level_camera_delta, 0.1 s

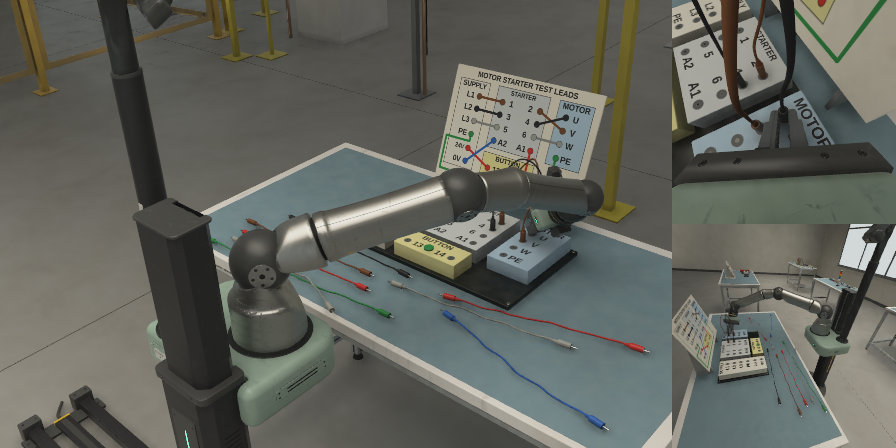R 404 973 1635, -28 69 67, 92 0 39, 12. Base. Camera 1888, -3 49 87, 100 7 0

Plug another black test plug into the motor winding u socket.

R500512499499500500488 B500500500
